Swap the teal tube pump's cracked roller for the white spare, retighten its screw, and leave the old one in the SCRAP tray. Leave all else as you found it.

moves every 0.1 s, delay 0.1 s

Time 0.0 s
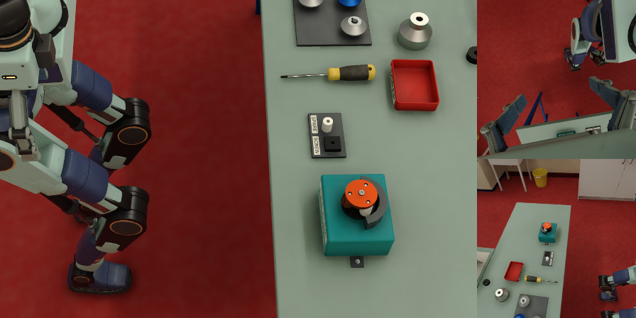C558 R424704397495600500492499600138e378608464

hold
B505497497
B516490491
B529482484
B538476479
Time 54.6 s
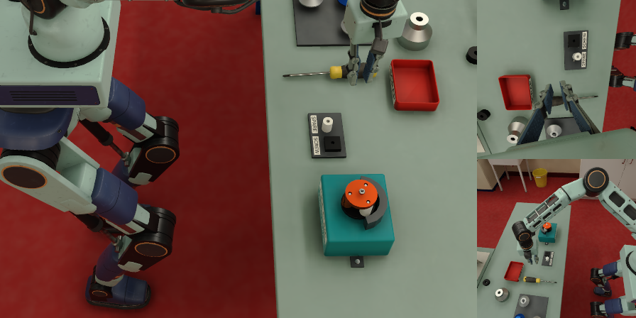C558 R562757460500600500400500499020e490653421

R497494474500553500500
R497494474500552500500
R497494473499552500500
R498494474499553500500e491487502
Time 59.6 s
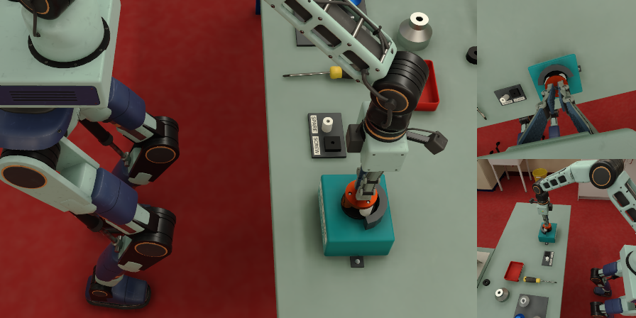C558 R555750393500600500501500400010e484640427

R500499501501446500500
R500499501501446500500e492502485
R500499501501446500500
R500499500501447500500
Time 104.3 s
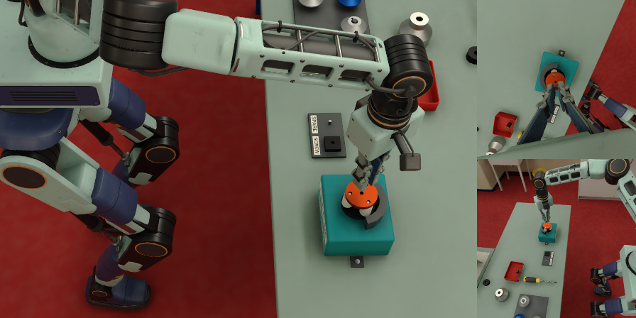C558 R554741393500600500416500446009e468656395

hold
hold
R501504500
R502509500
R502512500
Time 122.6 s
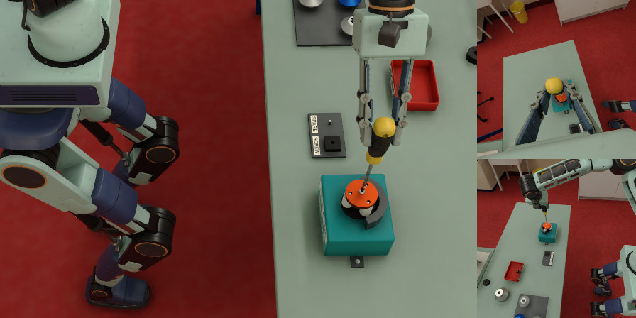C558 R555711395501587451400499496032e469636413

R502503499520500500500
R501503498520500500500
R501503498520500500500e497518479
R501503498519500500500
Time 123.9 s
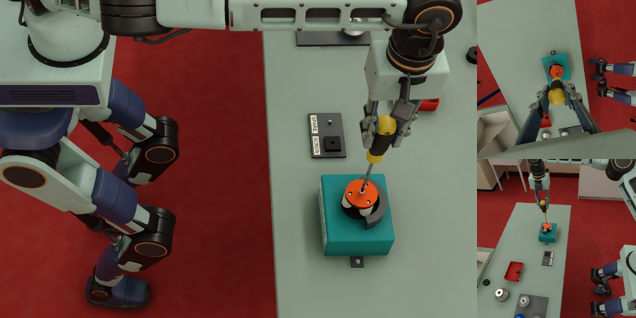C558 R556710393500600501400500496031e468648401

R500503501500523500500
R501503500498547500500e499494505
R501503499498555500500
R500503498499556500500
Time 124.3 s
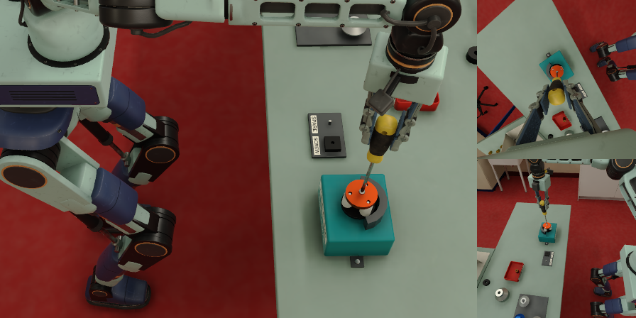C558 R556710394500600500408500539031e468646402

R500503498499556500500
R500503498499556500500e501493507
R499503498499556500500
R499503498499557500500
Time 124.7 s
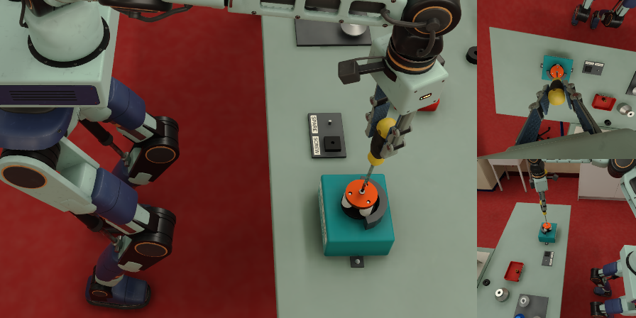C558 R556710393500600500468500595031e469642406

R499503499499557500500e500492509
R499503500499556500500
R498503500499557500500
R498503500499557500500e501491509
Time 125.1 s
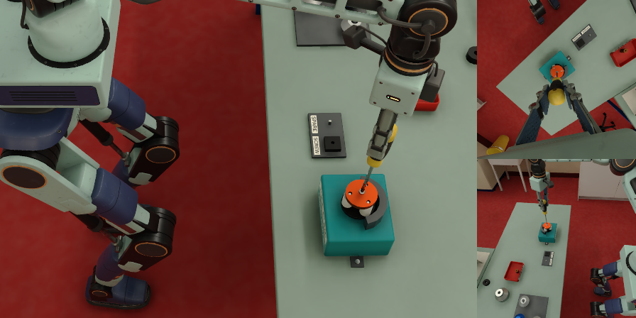C558 R555710392500600500550499586031e469639409

R499503500499556501500
R499503500499556501500
R499503501499556500500e501493509
R498503501499556500500
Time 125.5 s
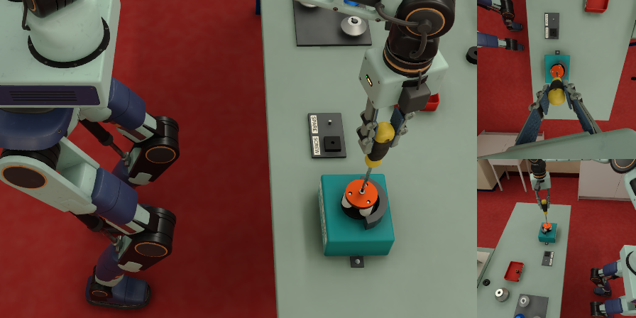C558 R554710393500600500600500509031e469635415

R499503501499556500500
R500503501499556501500
R500503501499557501500e504496510
R500503501499556500500
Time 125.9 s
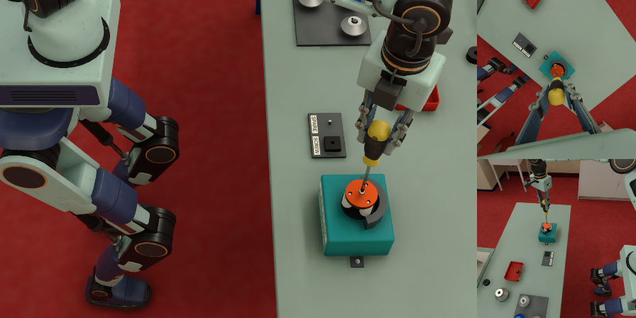C558 R554710393500600501573500431031e471632419

R500503501499556500500
R501503501499552501500
R501499501499533501500
R500496500499509501500e499499501
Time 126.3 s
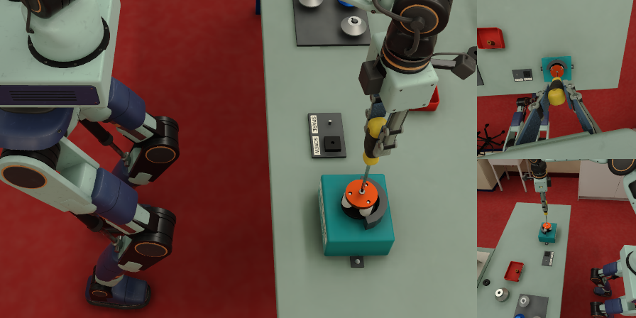C558 R555710394500600501515501401031e472631423

R499495499499478500500e496501494
R498497499500453500500e495502491
R499500499501442500500
R500500498501442500500
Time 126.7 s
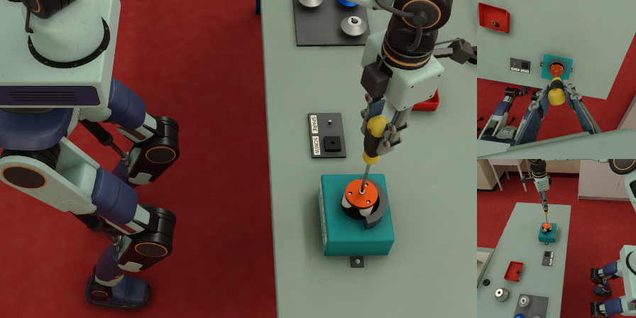C558 R554709393500600499555499416031e471631421

R501500498501441500500
R501500499501441500500e497507487
R501500499501441500500
R501500499501442500500
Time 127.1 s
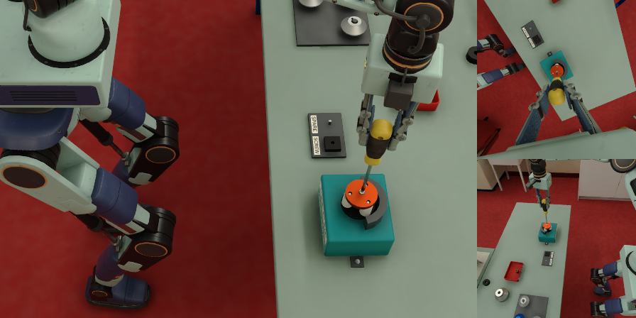C558 R554709393500600500600500490031e470633417

R502500499500442500500e499507489
R501500499500442500500
R501500500501442500500
R502500501501441500500e500510490
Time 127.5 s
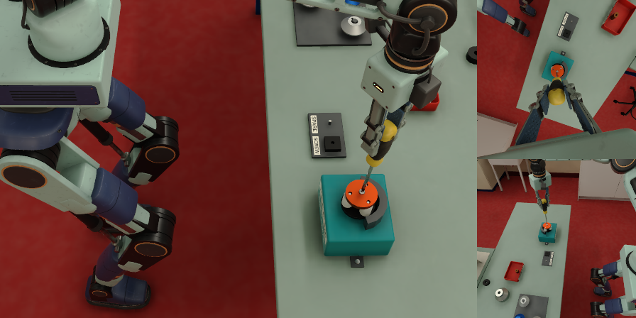C558 R555709392500600500571500571031e469636412

R502500501500440500500
R501500500500440500500
R501499502501442500500e500509490
R501500502500442500500
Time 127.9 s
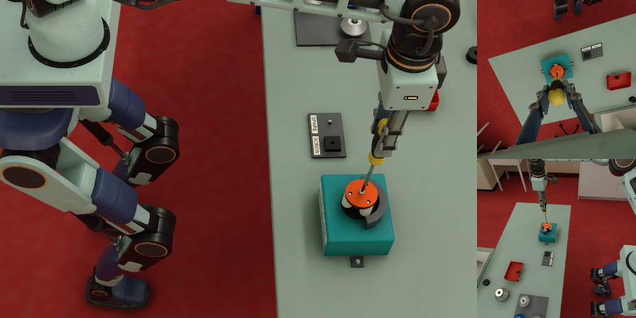C558 R555709393500600500488500599031e469640408

R501500501500441500500
R501500502500441501500e501510492
R500500502500441501500
R499500501501441500500
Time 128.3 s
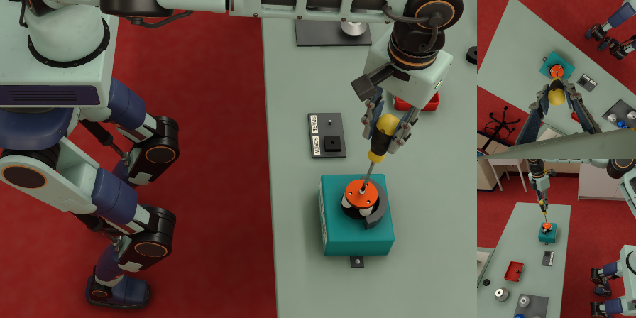C558 R556709393500600500415500553031e469644404

R499499502501441500500e498510491
R499500502501445500500
R500500501500465500500
R500500500500488500500
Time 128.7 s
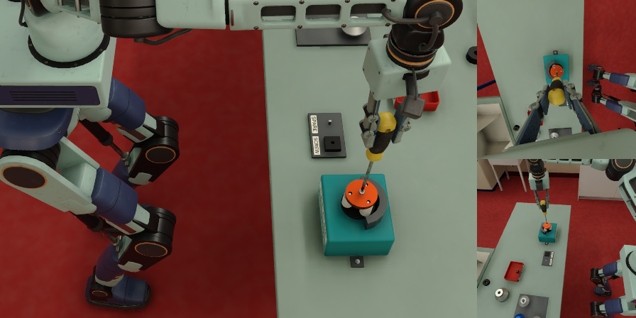C558 R555709394500600500403500475031e468648401

hold
R500500500
R500500500
R500503500
R500506500500504500500
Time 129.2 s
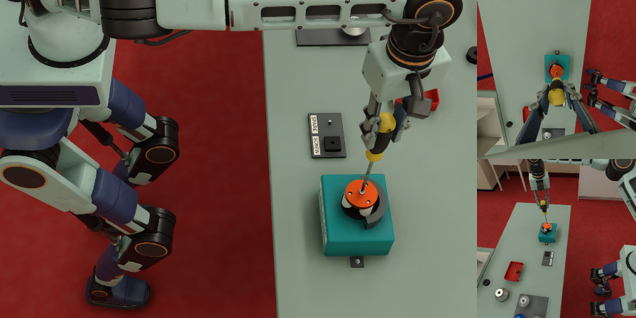C558 R555709394500600500405500470031e468648400

R500505499500525500500
R501502499500547500500e501495505
R501502498499557500500
R501502498499559500500
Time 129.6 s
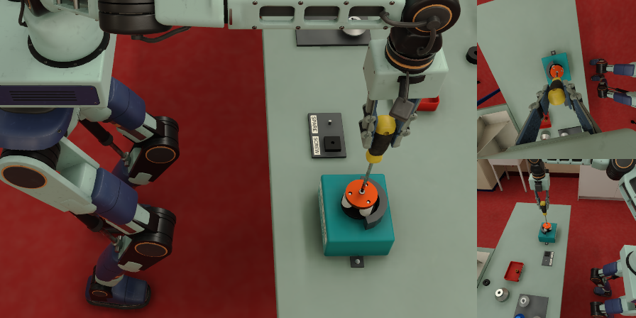C558 R555711394500600500400500506031e468647401

R500502498499560500500e501493507
R500502498499560500500
R499502498499561500500
R499503498499560500500
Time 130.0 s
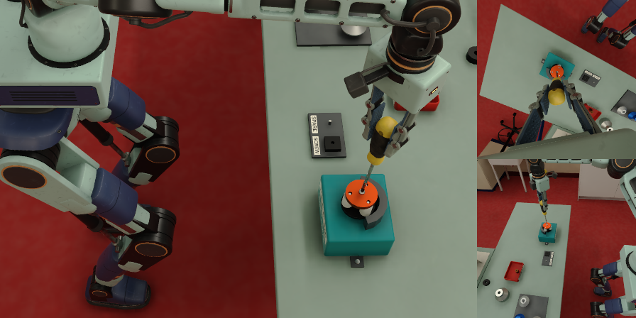C558 R556711393500600500441500581031e469643405

R499503499499560500500e501492507
R499503499499559500500
R498503499500560500500
R498503499500559500500
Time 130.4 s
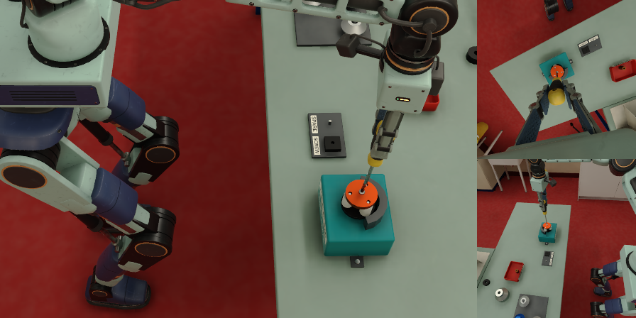C558 R555711392500600500538500592031e468638410

R499503500499559501500e502494509
R499503501499560501500
R499503501499559500500
R498503501499559500500
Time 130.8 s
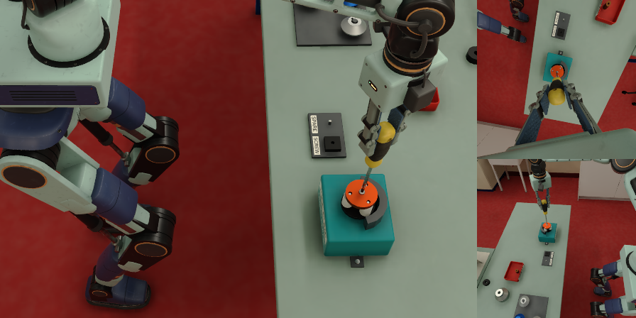C558 R554711393500600500596500529031e469635414

R499503501499560501500e503495510
R499503501499560501500
R500503501499560501500
R500503501499560501500
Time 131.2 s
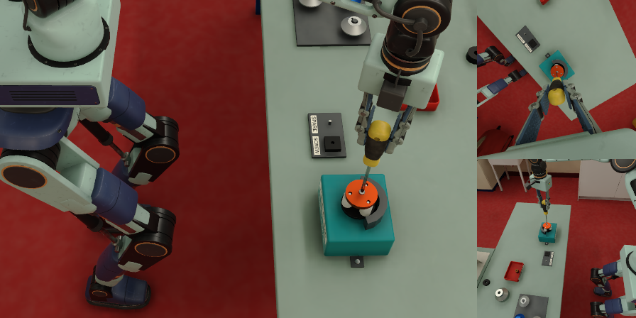C558 R554711393501600501582500443031e471632419

R500503501499559501500e504497510
R500502501499555501500
R500499501499536501500
R500496500499509501500
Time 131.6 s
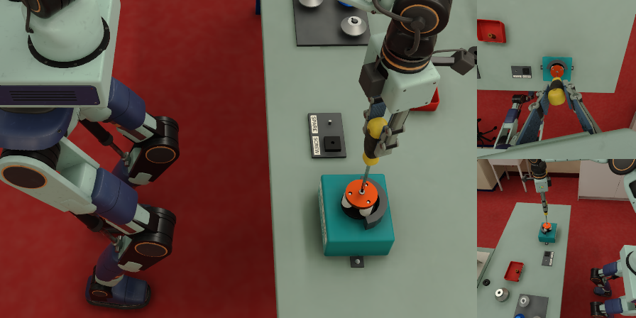C558 R554711394501600501514501401031e472631423

R499495499500477500500
R498497498500453500500
R499500498500443500500e495504488
R500500499501442500500
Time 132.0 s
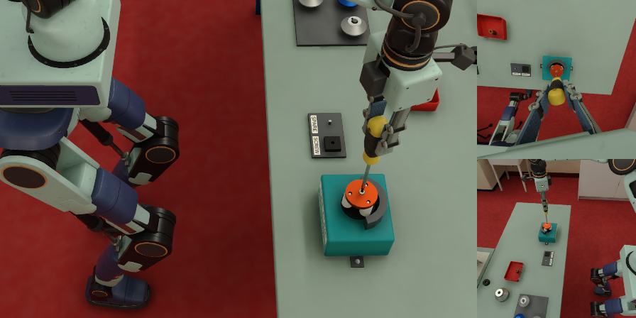C558 R554709393500600499555499416031e471631421

R500499499501442500500
R501499499501441500500
R501500499500441500500e498507487
R501501499501440500500
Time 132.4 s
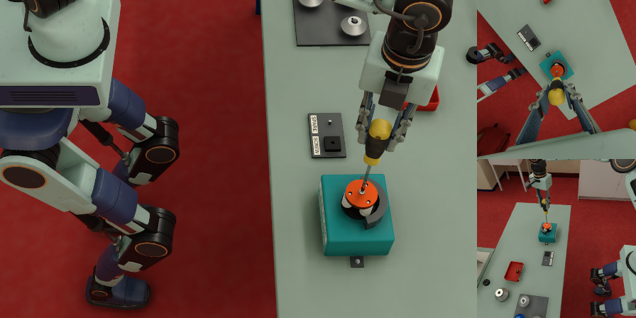C558 R554709393500600500599500489031e469634416

R501500498501440500500
R502499499500441500500e500509489
R502500500500440500500
R502500500501442500500
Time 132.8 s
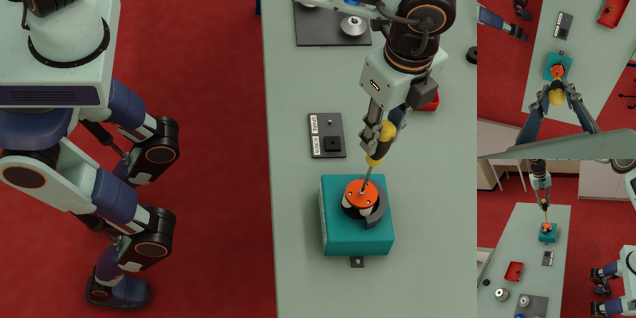C558 R555709392500600500578500563031e469637412

R502500501501441500500
R501500501500442500500e500508490
R501500501500441500500
R501500502500441500500
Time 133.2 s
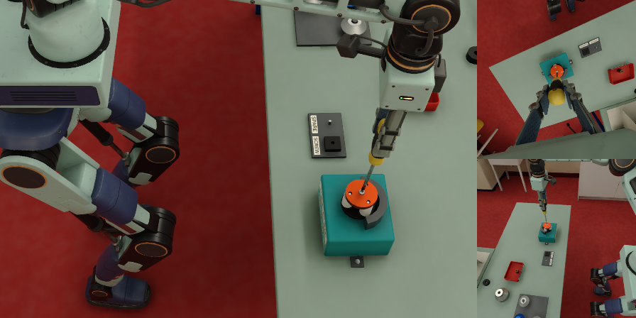C558 R556709393500600500490500599031e469641407

R501500502500440500500e500510490
R500499502500441500500
R500500501501441501500
R500500502501442501500
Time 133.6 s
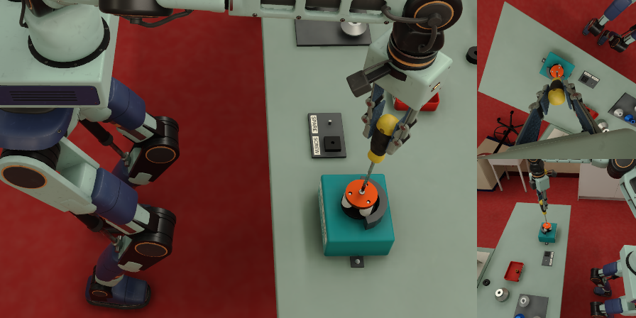C558 R556709393500600500415500553031e469645403

R500500502500441500500e498509491
R499500501500444499500
R499500501501466500500
R499500500500488500500
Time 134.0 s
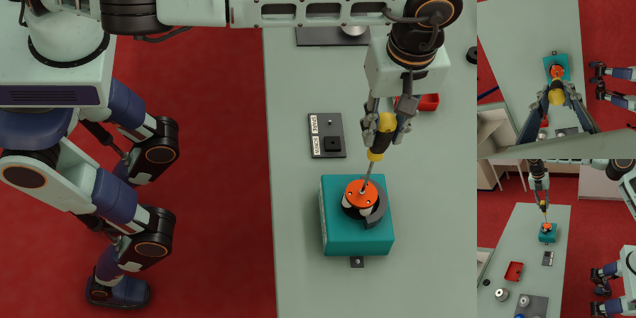C558 R555709394500600500403500474031e468648400

R500500500500498500500
R500499500
hold
hold
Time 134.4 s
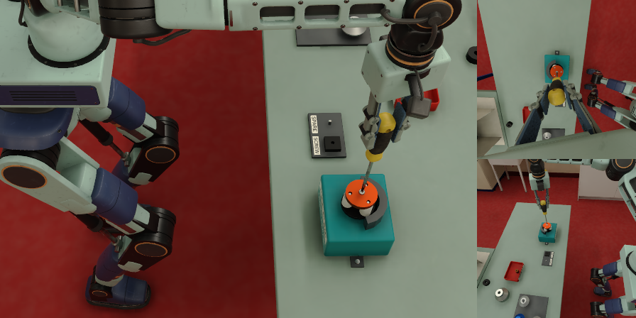C558 R555709394500600500405500470031e468648400

hold
R500504500
R500507500500504500500
R500505500500525500500
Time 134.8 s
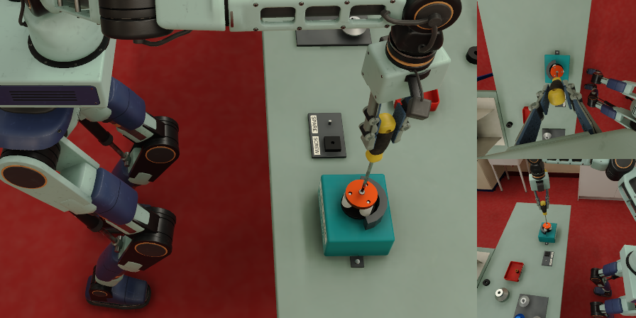C558 R555711394500600500404500471031e468648400

R500502499500547500500e501494505
R501502499500557500500
R501502499500559500500e502493507
R500503499499560500500
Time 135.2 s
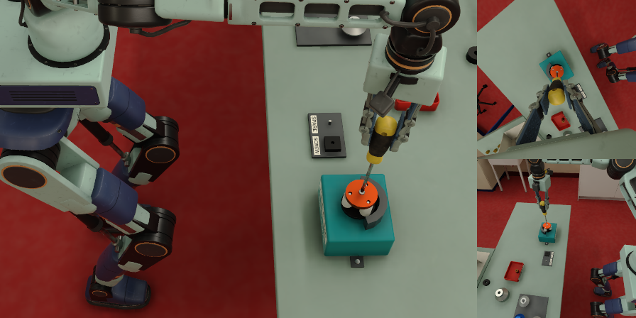C558 R556711393500600500412500548031e468645403

R500503499500559500500
R500503498500559500500e501493507
R499503498500560500500
R499503499500560500500
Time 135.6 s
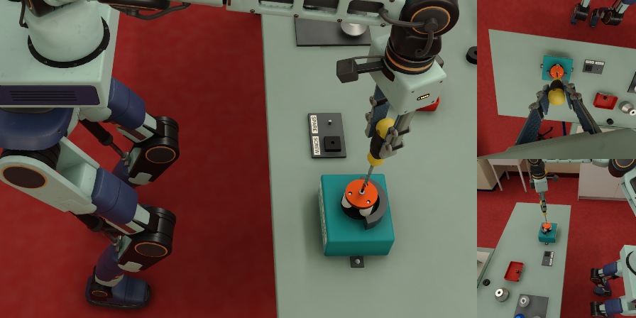C558 R555711393500600500471500596031e468642406

R499503499499560500500e501493508
R499503500499560501500
R498503499500559500500
R498503500500560500500
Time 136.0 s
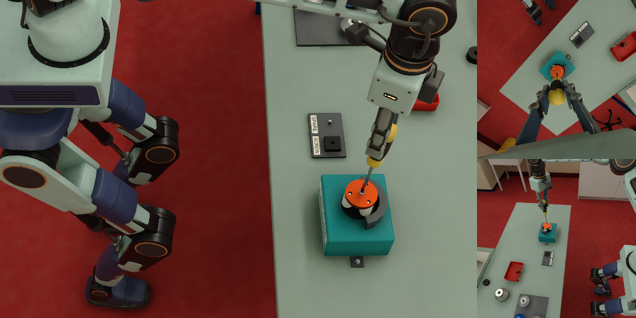C558 R555711392500600500566500575031e469637411

R498503501500560500500e502492510
R499503502499560501500
R499503501499559501500e503494510
R499503501500560501500
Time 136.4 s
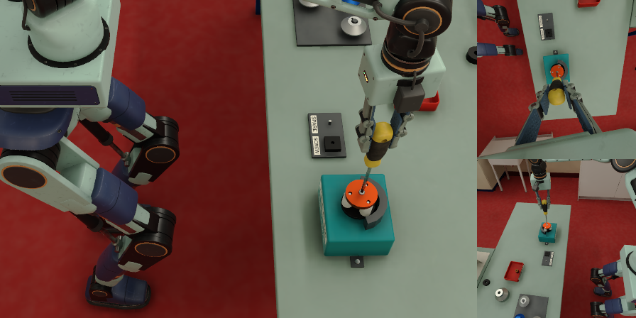C558 R554711393500600500600500507031e469634415

R499503501500560500500
R499503502499559500500e503495511
R500503502499560501500
R500503501499560501500
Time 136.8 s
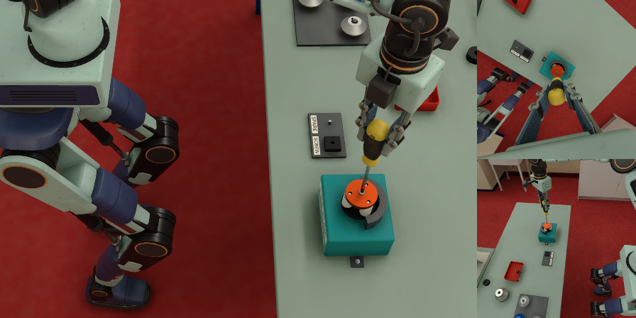C558 R554711394501600500559500419031e471632421

R500502501499556501500
R500499501499536501500
R500496500500509501500
R499495499500477501500e497502493
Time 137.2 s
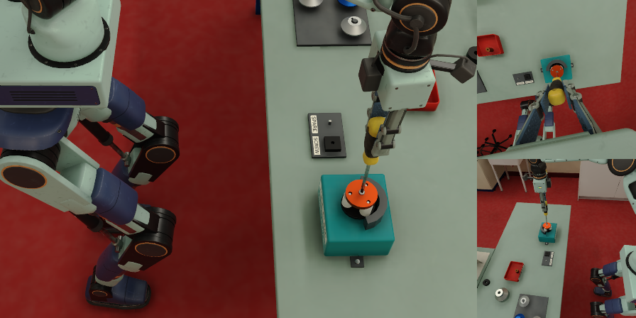C558 R554710394500600500512500401031e472630424

R499497499500453500500
R499500498501443500500
R500500499501441500500
R501500499501440500500e496506487
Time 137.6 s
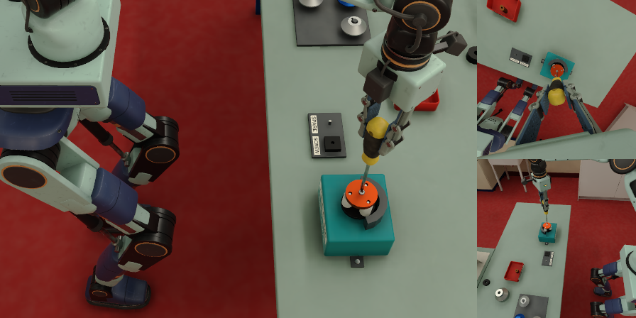C558 R554710393500600500571500430031e471631421

R500500498501441500500
R501500498501442500500
R501500499501441500500
R502499499500441500500e498508488
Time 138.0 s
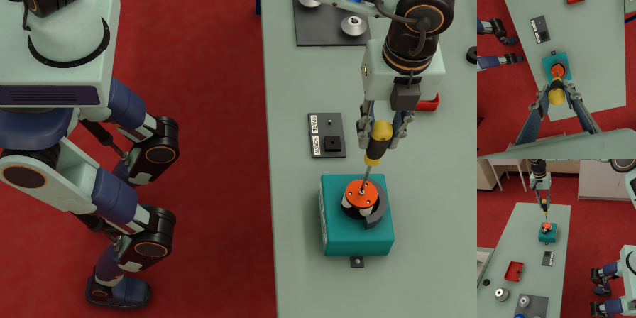C558 R554710393500600500597500523031e470634415

R502499499500441500500
R501500500501442500500
R502500501501441500500
R502500501501440500500e499510489
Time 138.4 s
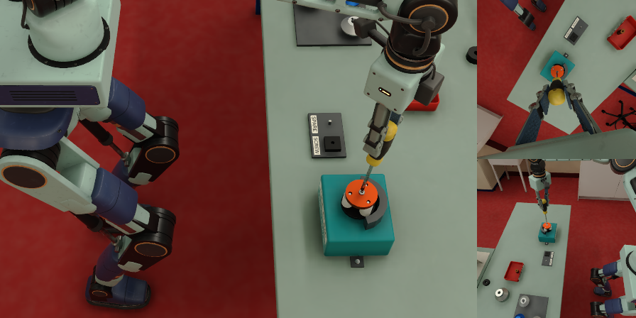C558 R555710393500600500554500584031e469637411

R501500501500440500500
R501500501500441500500
R501500502500440500500e500509491
R501500501501440500500
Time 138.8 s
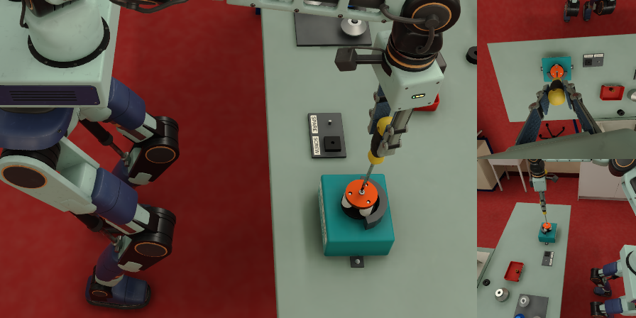C558 R556709393500600500467500594031e469640407

R500500501501441500500
R500500502500441500500e500509491
R500500502500440500500
R499500502500441501500
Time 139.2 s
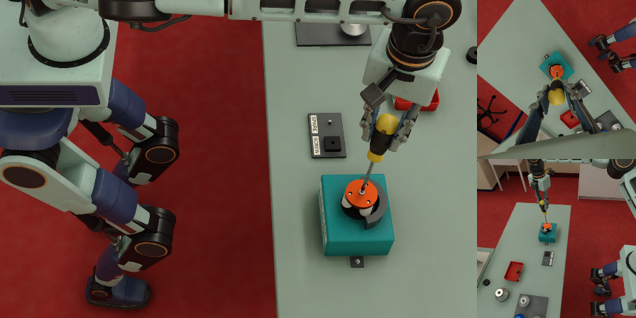C558 R556710394500600500406500533031e468644403

R499499502500446500500e499509492
R500500501500466500500
R499500499501488500500
hold
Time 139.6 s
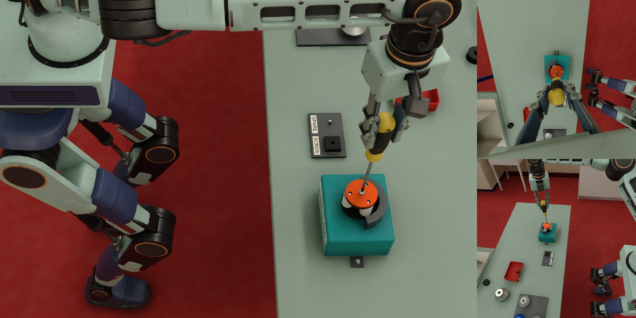C558 R555710394500600500404500470031e468648400

hold
R501504500
R501507500499504500500
R501505499499525500500
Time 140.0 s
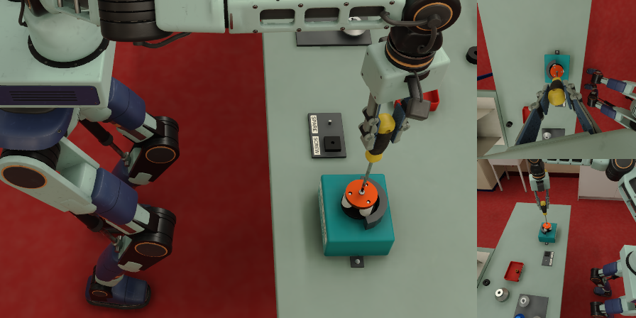C558 R555711394500600500404500470031e468648400

R501502499500547500500
R501502498500558500500
R501502499499558500500e501493507
R500502499499559500500
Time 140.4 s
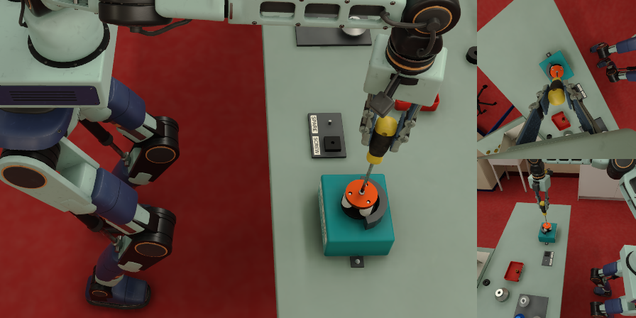C558 R556711393500600500412500548031e468645403

R500502498500560500500
R499502498500559500500e501493507
R499503499499560500500
R499503499499560501500
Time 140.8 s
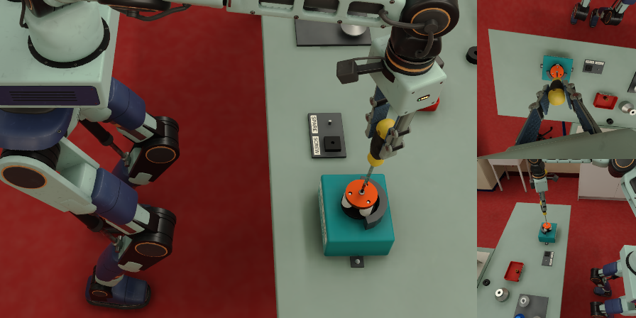C558 R556711393501600500472500596031e468642406

R499503499500559501500e502493509
R498503499500559500500
R498503500499560500500
R498503501499559500500e501492509
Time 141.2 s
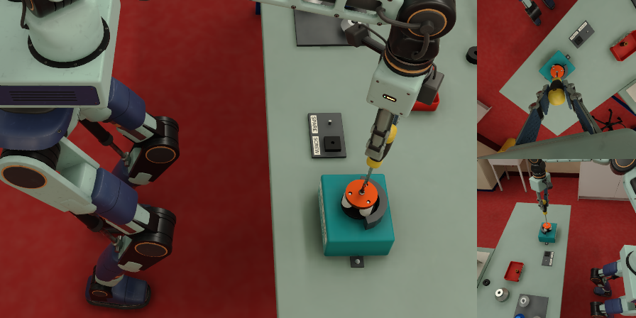C558 R555711392501600500567500575031e469637411

R499503501500559501500
R499503501500558500500
R499503501499559500500e502493510
R499503502499559500500
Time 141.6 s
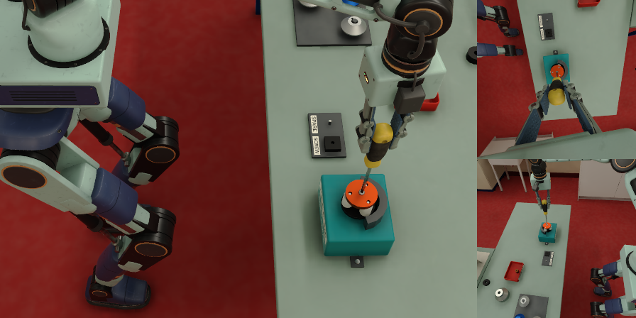C558 R554711393500600500600500507031e469635415

R499503501500560500500
R500503502500559500500
R500503502499560501500e504496511
R501503502499559501500
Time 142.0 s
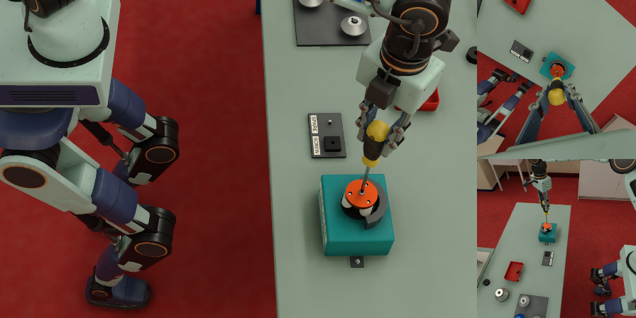C558 R554711393500600500567500426031e471632420

R501502501499554500500
R500499501499535500500
R500496500500509500500
R499495499500477500500
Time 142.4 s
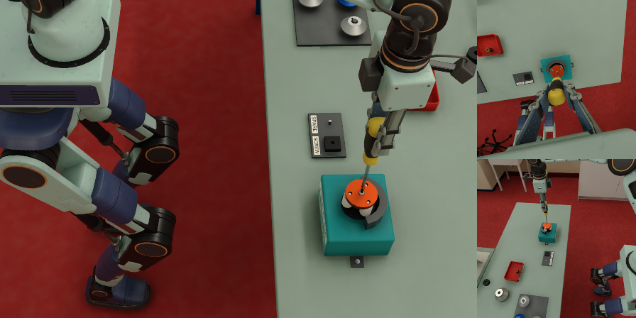C558 R554710394500600500512500401031e472630424

R499497499500453500500e496504489
R500499499500442501500
R500500498501441501500
R500500498501442500500
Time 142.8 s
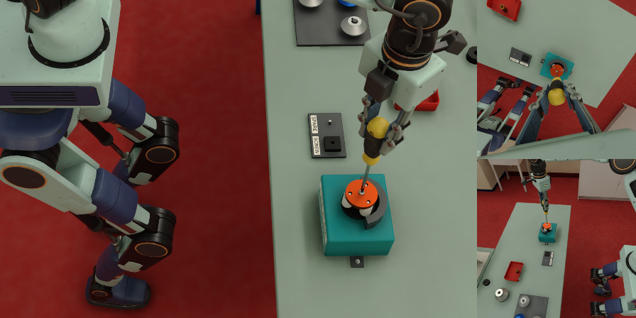C558 R554710393500600500579500439031e471632420

R500500498501441500500e496505487
R501500499501441500500
R502501499501441500500
R502500499501441500500e498509488
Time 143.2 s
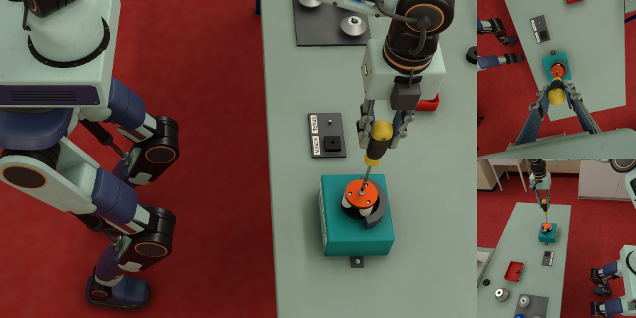C558 R555710393500600500597500522031e470635415

R501499499500441500500
R501500499500442500500
R502500501501440500500e499509489
R502500501501441500500
